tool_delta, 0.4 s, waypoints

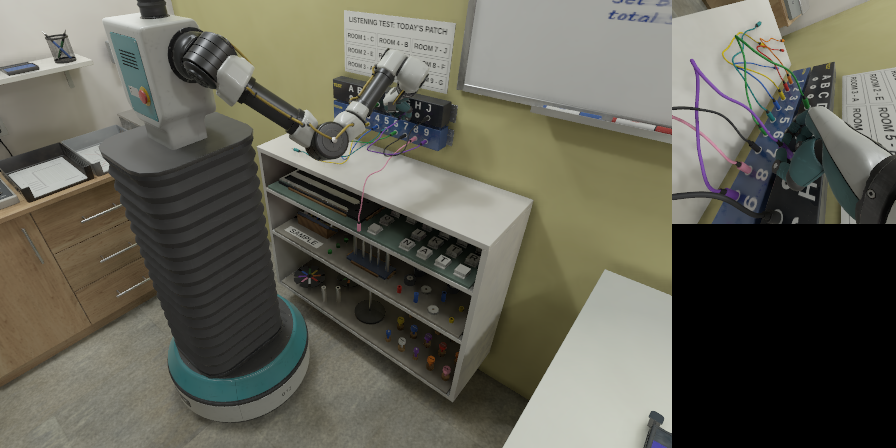R 201 517 1304, 41 85 35, -70 5 71, 1, tips 20 35 106, 19 56 107, 7 46 62, -10 43 56, -22 42 50. Base. Camera 1549, -2 58 81, 100 3 0

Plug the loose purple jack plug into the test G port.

R499500501500500500499t500519489i503483488m500500500r499500499l501499500 B500500500
